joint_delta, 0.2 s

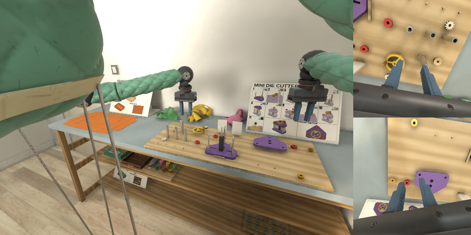R joints 14 52 -16 97 54 -96 -3, 687 -567 191, 0 0 -100, -31 95 0, 30. L joints 40 14 -58 89 41 -99 54, 733 -56 144, 0 0 -100, 4 100 0, 37. Torso joints 945. Base. Camera -77 -389 458, 84 41 -36, 42 -91 -5

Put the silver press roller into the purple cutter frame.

R499500500499500501499500 L502521508493507513478500 B500500500
